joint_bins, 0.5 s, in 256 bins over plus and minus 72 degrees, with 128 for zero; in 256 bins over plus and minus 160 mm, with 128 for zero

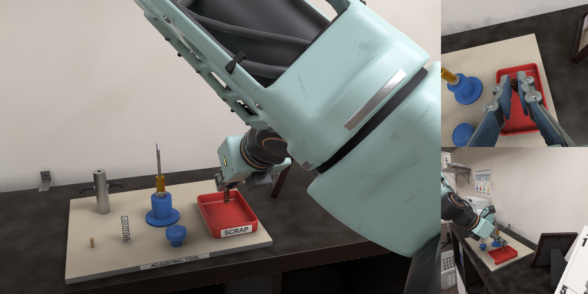R joints -46 53 -57 130 -36 -51 -122, 599 3 97, 75 8 -66, 10 -99 0, 12. Torso joints 321. Camera -97 190 466, 90 -22 -38, -25 -97 -1

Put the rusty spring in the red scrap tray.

131 136 133 126 135 124 126 15 128
